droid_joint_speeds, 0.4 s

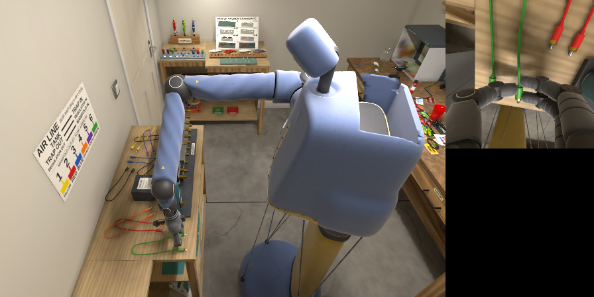R joints 92 -12 -118 95 -63 3 -100, 531 270 880, -6 -4 -100, 44 -90 1, 4, tips 0 -15 158, 15 9 160, -15 13 160. Torso joints 842. Base. Camera 143 859 2076, 21 -70 -69, -96 -28 0

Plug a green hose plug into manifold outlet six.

[-0.07, -0.02, -0.06, -0.07, 0.04, -0.04, -0.04, 1.00, 0.000, 0.000, 0.000, 0.000, 0.000, 0.000, 0.000, 0.000, 0.000, 0.000, 0.000, 0.000, 0.000]
